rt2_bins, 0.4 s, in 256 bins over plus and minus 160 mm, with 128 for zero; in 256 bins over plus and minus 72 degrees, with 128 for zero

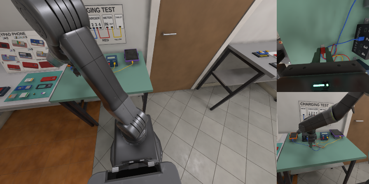R 464 318 905, 18 0 -98, 98 4 18, 16. Base. Camera -96 -8 1395, 59 -8 -80, -12 -99 0

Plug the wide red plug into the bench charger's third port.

0 163 127 128 128 120 65 239 128 128 128
